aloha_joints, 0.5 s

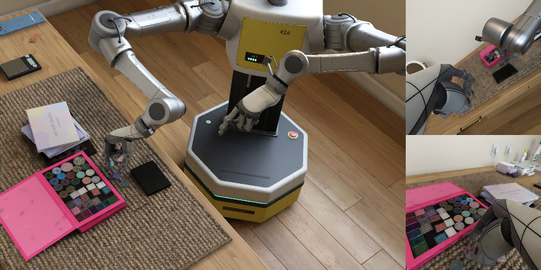R joints 85 70 -88 110 61 -101 166, 694 -410 42, 45 -6 -89, -18 -98 -2, 6, tips 16 34 134, 17 67 135, 7 47 80, -11 43 71. L joints 111 52 -86 119 72 -48 63, 596 -61 184, 12 -12 -99, -71 68 -17, 0, tips 27 -85 102, 31 -119 131, 6 -44 71, -10 -41 63. Torso joints 445. Camera 1711 -99 1319, -68 -4 -73, -14 99 8
[1.937, 0.906, -1.503, 2.083, 1.261, -0.836, 1.096, 0.00, 0.027, -0.085, 0.102, 0.031, -0.119, 0.131, 0.006, -0.044, 0.071, -0.010, -0.041, 0.063, 1.484, 1.219, -1.529, 1.914, 1.057, -1.764, 2.904, 0.06, 0.016, 0.034, 0.134, 0.017, 0.067, 0.135, 0.007, 0.047, 0.080, -0.011, 0.043, 0.071, 0.445]

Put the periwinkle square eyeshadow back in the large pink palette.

[1.937, 0.906, -1.502, 2.083, 1.261, -0.836, 1.096, 0.00, 0.027, -0.085, 0.103, 0.031, -0.119, 0.131, 0.006, -0.044, 0.070, -0.010, -0.041, 0.063, 1.459, 1.204, -1.531, 1.914, 1.053, -1.767, 2.930, 0.06, 0.016, 0.034, 0.134, 0.016, 0.066, 0.135, 0.007, 0.047, 0.080, -0.011, 0.043, 0.072, 0.445]
